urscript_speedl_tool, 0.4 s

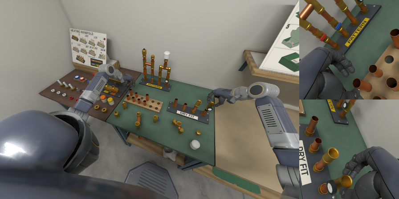R 386 491 372, 0 100 0, -39 0 92, 21, tips 14 27 124, 24 63 125, 6 64 125, -10 43 56, -22 42 51. L -153 539 559, 0 100 0, -70 0 -72, 31, tips 15 -24 124, 24 -70 125, 6 -70 125, -10 -40 66, -22 -39 60. Base. Head 22 51. Camera 1446, 0 78 63, 100 0 0

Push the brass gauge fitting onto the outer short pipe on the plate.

speedl(in_tool([-0.001, 0.000, 0.002, 0.00, 0.00, 0.00]), a=5) # right
rq_move(238) # right
set_thumb([0.000, 0.000, 0.000]) # right
set_index([0.000, 0.000, 0.000]) # right
set_middle([0.002, 0.003, 0.001]) # right
set_ring([0.000, 0.000, 0.000]) # right
set_little([0.000, 0.000, 0.000]) # right
speedl(in_tool([0.000, -0.001, 0.005, 0.00, 0.00, 0.00]), a=5) # left
rq_move(172) # left
set_thumb([0.000, 0.000, 0.000]) # left
set_index([0.000, 0.000, 0.000]) # left
set_middle([0.000, 0.000, 0.000]) # left
set_ring([0.000, 0.000, 0.000]) # left
set_little([0.000, 0.000, 0.000]) # left
set_base([0.000, 0.000, 0.000])
set_head([0.00, 0.00])
